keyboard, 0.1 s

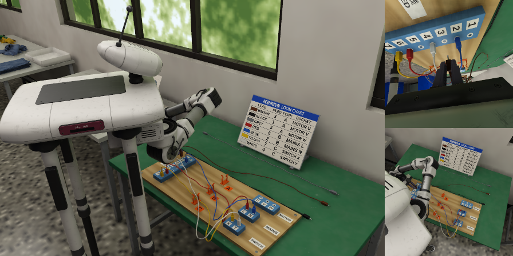R -115 963 1508, 47 72 -50, 73 0 69, 12. Base. Camera 1080, -2 48 88, 100 5 0

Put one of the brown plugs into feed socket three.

> f5 x12
